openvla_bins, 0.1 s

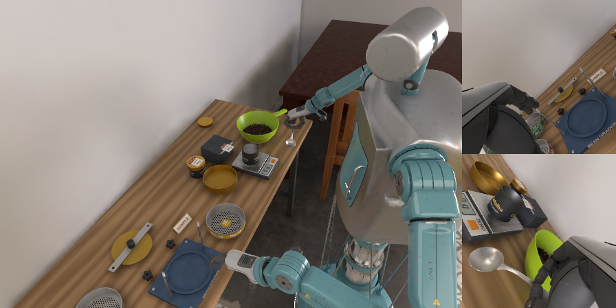R 293 -122 1601, -8 68 73, -99 -15 3, 0, tips 18 36 106, 19 53 108, 7 45 65. L 6 323 896, -21 64 74, 86 48 -17, 96, tips 15 12 123, 21 -106 124, 4 -106 125. Base. Camera 1076, -6 -76 -65

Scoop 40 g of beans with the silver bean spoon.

116 131 110 135 129 123 0 128 128 128 128 128 128 128 128 128 128 128 128 128 128 128 255 128 128 128 128 128 128 128 128 128 128 128 128
